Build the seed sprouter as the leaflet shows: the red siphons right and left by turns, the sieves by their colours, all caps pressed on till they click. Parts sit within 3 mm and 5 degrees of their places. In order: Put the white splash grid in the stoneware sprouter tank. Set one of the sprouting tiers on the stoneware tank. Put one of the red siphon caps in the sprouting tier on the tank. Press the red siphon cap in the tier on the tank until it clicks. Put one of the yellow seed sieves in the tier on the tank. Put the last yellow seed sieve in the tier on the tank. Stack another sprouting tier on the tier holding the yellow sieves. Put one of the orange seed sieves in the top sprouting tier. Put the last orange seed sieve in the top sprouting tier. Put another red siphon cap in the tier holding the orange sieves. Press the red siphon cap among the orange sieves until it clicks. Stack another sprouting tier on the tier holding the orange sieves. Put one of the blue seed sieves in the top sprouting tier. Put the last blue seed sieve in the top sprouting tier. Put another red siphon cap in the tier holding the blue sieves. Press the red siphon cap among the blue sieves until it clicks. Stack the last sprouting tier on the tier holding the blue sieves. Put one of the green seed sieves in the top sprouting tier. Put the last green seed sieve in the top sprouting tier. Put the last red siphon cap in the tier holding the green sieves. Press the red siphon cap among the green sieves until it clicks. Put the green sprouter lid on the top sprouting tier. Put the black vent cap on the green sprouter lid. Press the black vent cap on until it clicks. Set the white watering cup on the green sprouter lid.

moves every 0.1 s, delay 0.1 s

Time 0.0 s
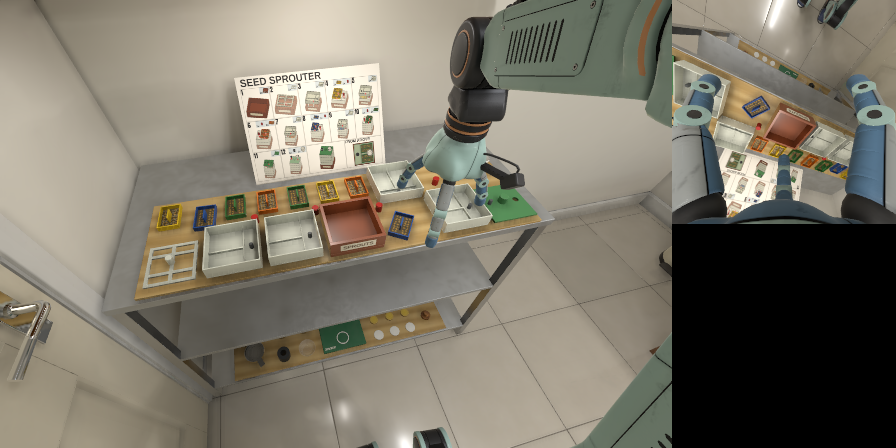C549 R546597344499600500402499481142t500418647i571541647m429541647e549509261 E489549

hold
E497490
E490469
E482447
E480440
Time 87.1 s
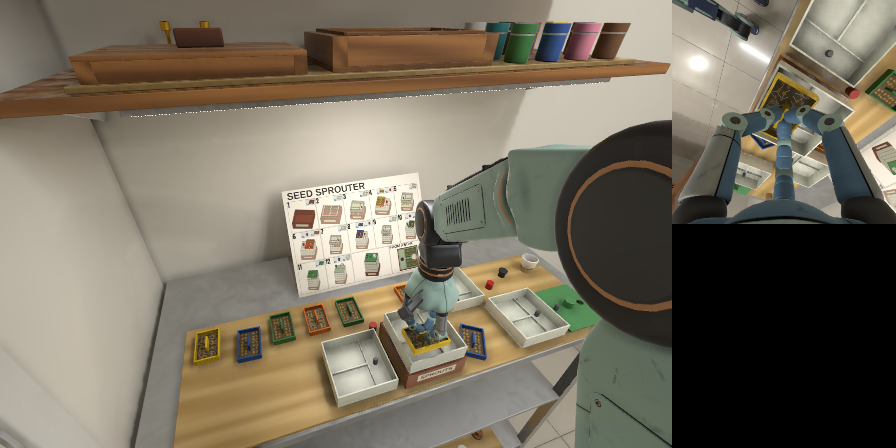C534 R545630347503600493472507596002t500489646i507504645m493504645e546520278 E484534

R501520501
R500523501501500500500t500512493i498492497m502491497
R500520500
R500514500
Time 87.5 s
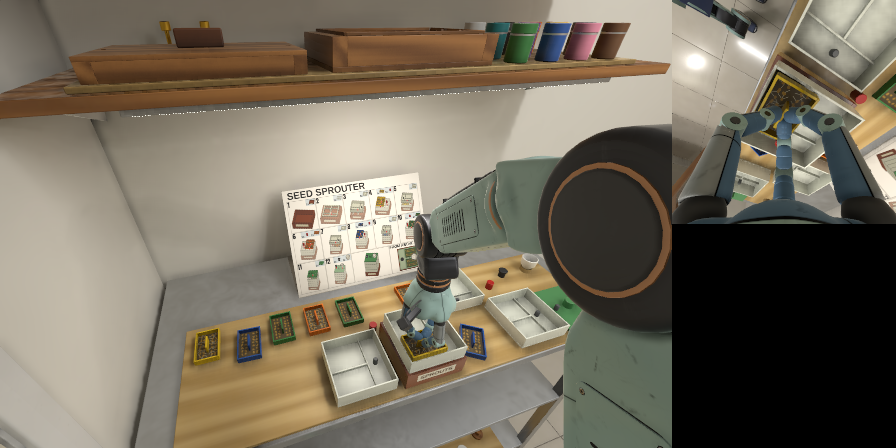C534 R546638347503600494472506596002t500489646i507504645m493504645e546522283 E484534

R500508500t500510495i491495494m509495494
R499505501
Rt500506497i495497497m505497497
Rt500499499i503501500m497501500
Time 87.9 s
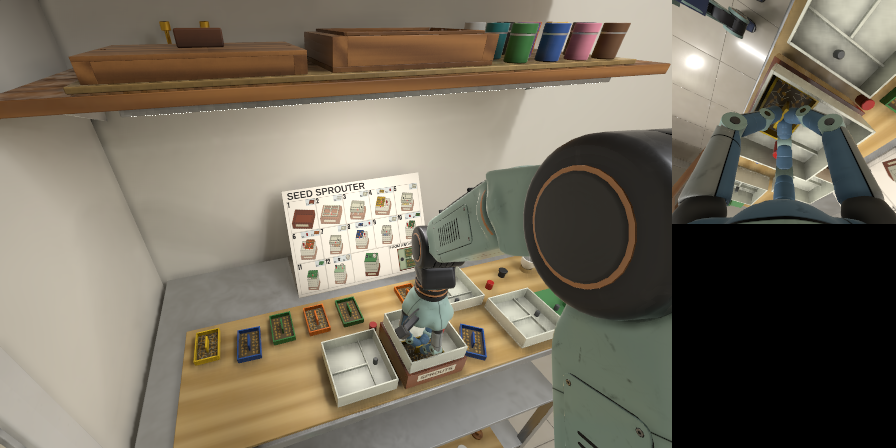C534 R546643347503600494472506596001t500489646i506505644m494505644e546524285 E484534

Rt500495500i507503502m492503502
Rt500494500i508504502m492503502
Rt500495501i507503502m493503502
Rt500498501i503501501m497502501
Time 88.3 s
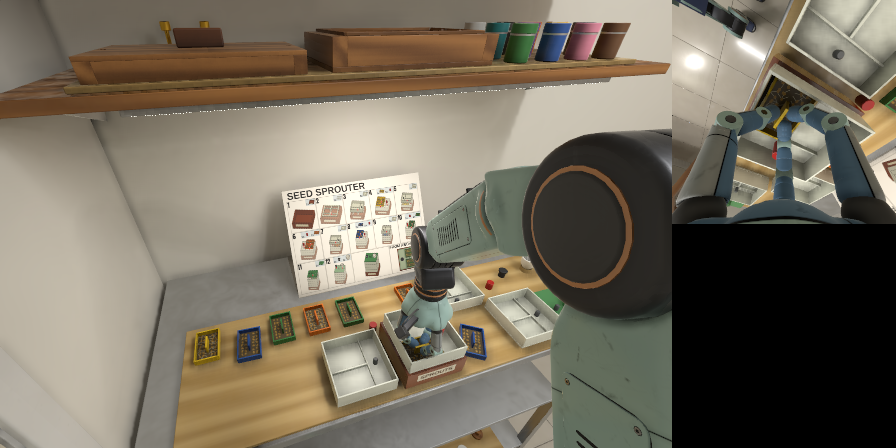C534 R545643348503600494472506596009t500486646i510506645m490506645e546524285 E484534

hold
R500500501t500501500
hold
R500500501
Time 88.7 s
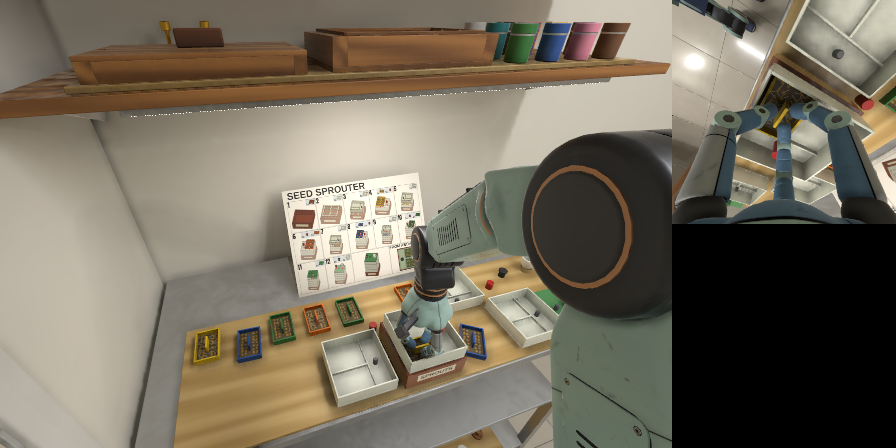C534 R545643348503600494472506596018t500483647i515508646m485509646e546524285 E484534

hold
hold
R500494500
R499486500
R497477500500499500500
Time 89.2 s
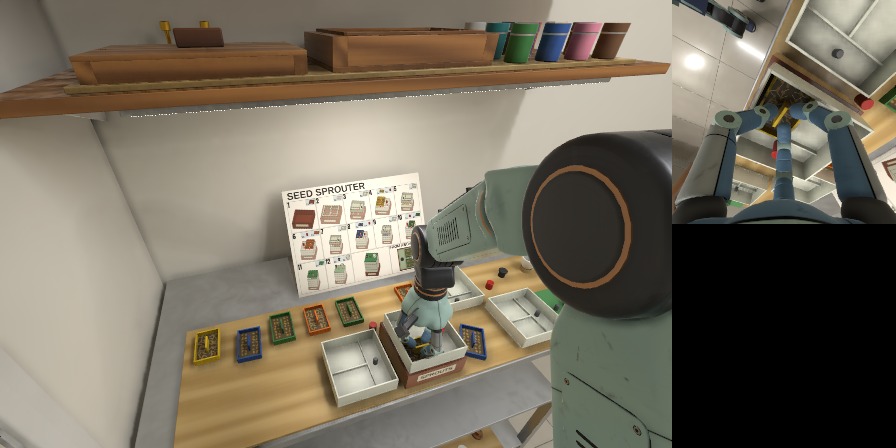C534 R545642348503600494472506596018t500483647i515508646m485509646e546523285 E484534

R492474500500497500500t500498500i502501500m498501500
R475478502501490501500
R457487504502484501500t500498500
R447496505502481501500
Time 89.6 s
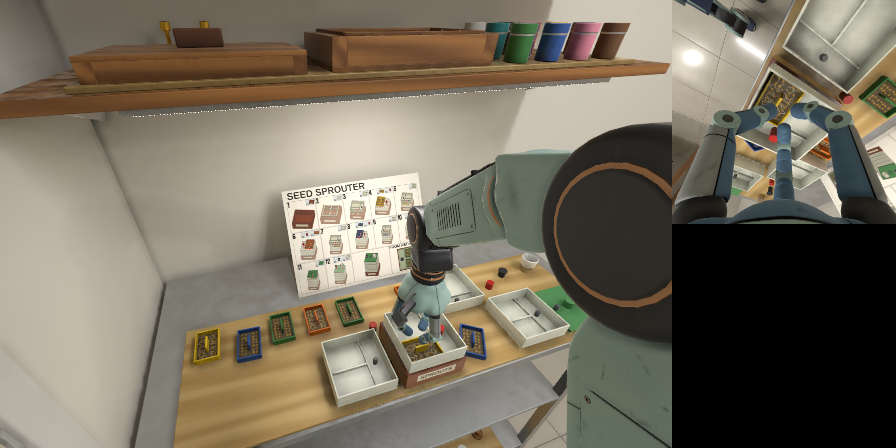C534 R540632348502600495465505594020t500482647i516509646m484509646e545521280 E484534

R445502504502480501500
R445504504503479501500
R444505504503479501500
R445506504502480500500
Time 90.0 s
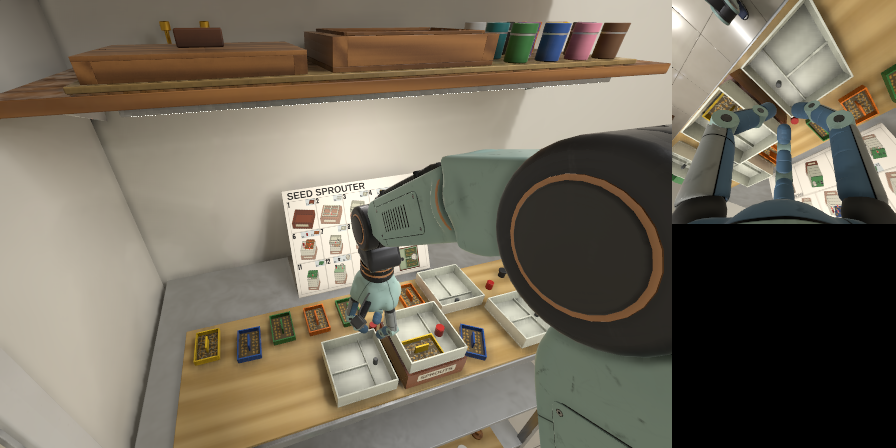C534 R517632350503600500439502579022t500481647i516509646m484510647e538522281 E484534

R445506504502480500500
R444505505503479500500
R444505504503480501500
R446505504502480500500
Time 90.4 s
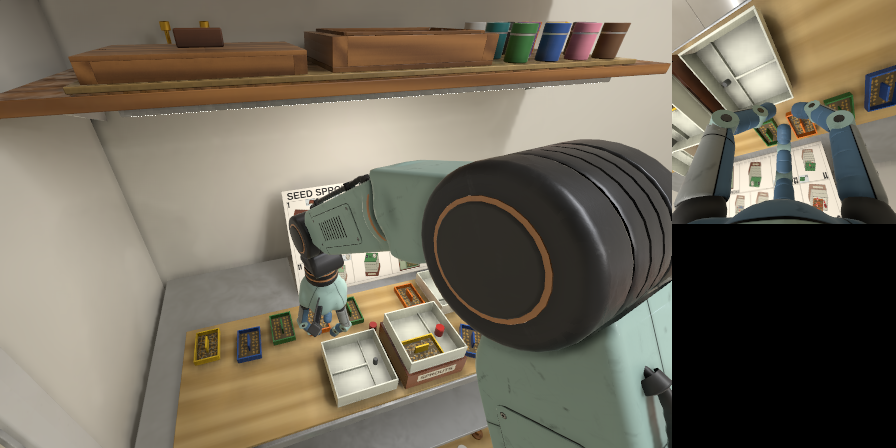C534 R492634352503600504417500556022t500481647i516509646m484510647e529527286 E484534

R446505504502480499500
R446506504503480499500
R445506504503479500500
R444505505503479499500
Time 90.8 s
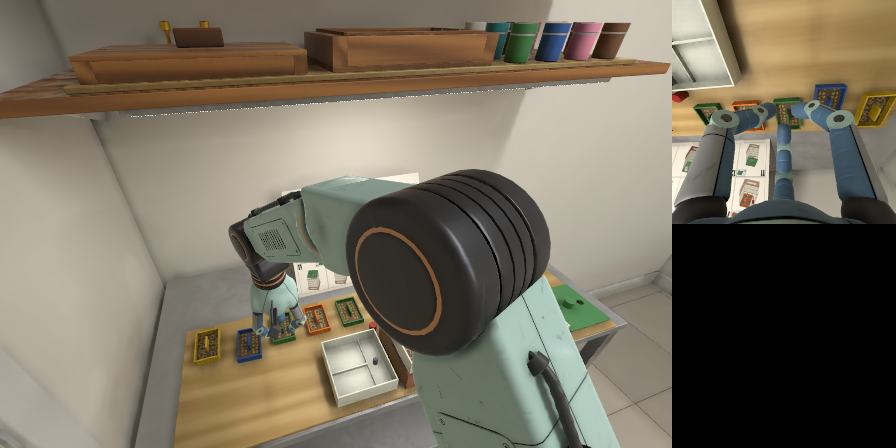C534 R469636354503600508404500529022t500481647i516509646m484510647e517534290 E484534

R445505505503480499500
R445506504503480498500
R446505504503480498500
R450505504503482498500
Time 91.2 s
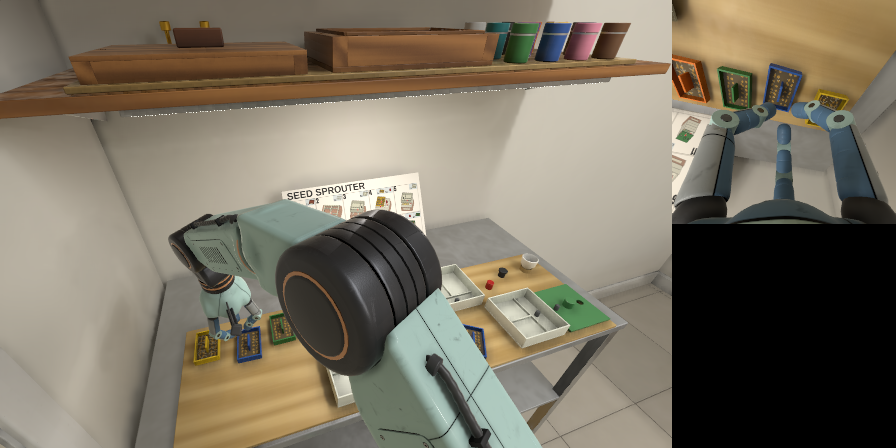C534 R444639356502599513400503498022t500481647i516509646m484510647e503546293 E484534

R455505503502484499500
R468504502502488499500
R480502502502492499500
R492500501
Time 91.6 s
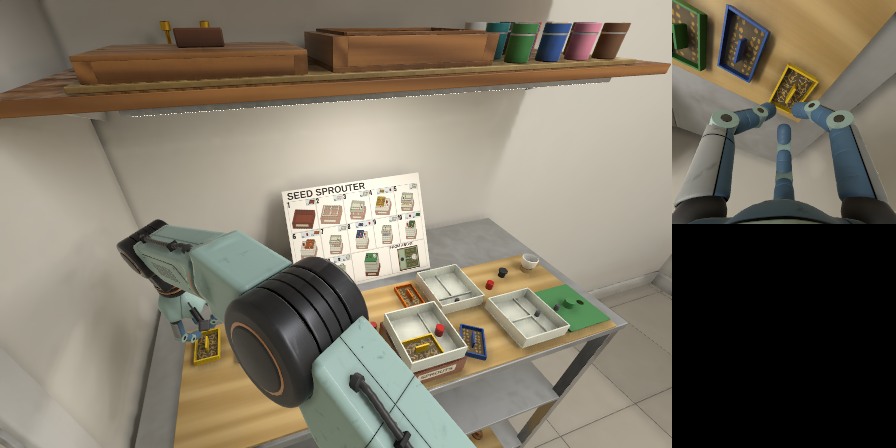C534 R426641358502599516403506475022t500481647i516509646m484510647e491560295 E484534

R498500500500499501500
hold
hold
hold
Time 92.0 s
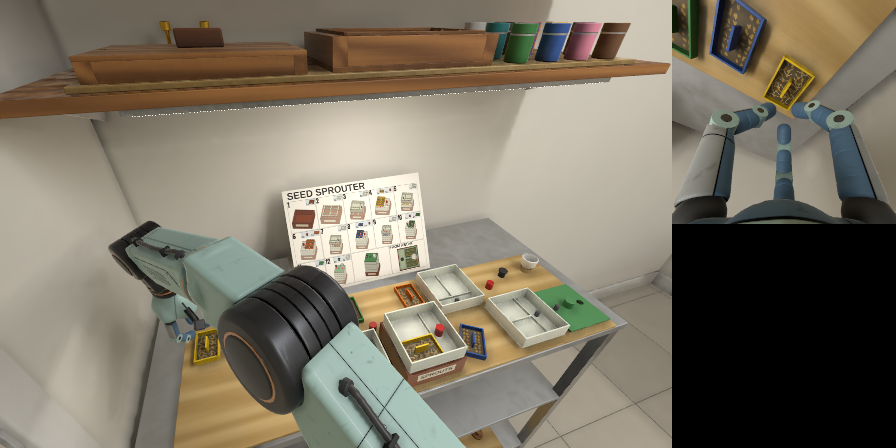C534 R423641358501599517404506472022t500481647i516509646m484510647e490562295 E484534

hold
hold
R500505500
R501512500
R502521500
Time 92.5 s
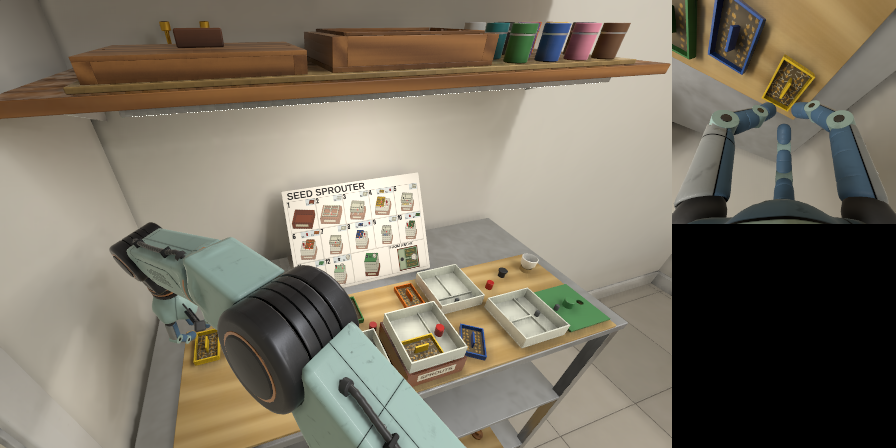C534 R423641358501599517404506472022t500481647i516509646m484510647e490562295 E484534

R502527500
R501526499
R500521499
R500514500
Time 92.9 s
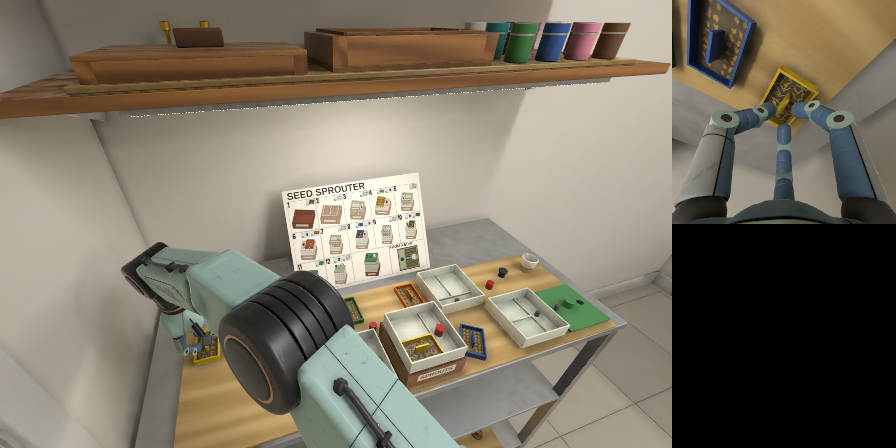C534 R424653357501599517404506472022t500481647i516509646m484510647e489564296 E484534

R501510500
R500505500
hold
R500500500
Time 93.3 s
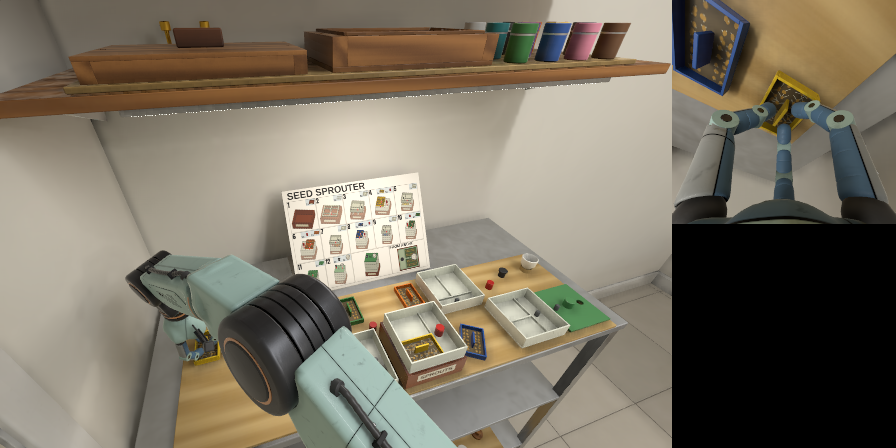C534 R424656358501599517404506472022t500481647i516509646m484510647e488566297 E484534

Rt500505500i496498500m504497500
hold
Rt500505500i496498500m504497500
Rt500505500i496498500m505498500
Rt500502500i498499500m502499500
